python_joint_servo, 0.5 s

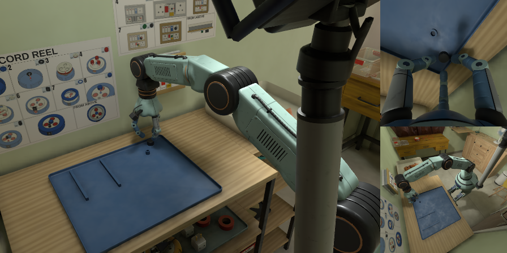R joints -7 47 44 -1 78 8, 642 79 48, -1 0 -100, 100 -1 -1, 36, tips 0 -26 147, 22 13 147, -22 13 146. Torso joints 149. Base. Camera -199 530 663, 68 -51 -53, -59 -81 1
arm.servo_j([-0.122, 0.827, 0.765, -0.022, 1.359, 0.134])
arm.gripper.move(0.036)
arm.move_thumb(0.000, -0.026, 0.147)
arm.move_index(0.022, 0.013, 0.147)
arm.move_middle(-0.022, 0.013, 0.146)
torso.move(0.149)
base.move(0.000, 0.000, 0.000)

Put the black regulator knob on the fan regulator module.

arm.servo_j([-0.122, 0.837, 0.800, -0.022, 1.312, 0.134])
arm.move_thumb(0.000, -0.026, 0.146)
arm.move_middle(-0.023, 0.013, 0.146)
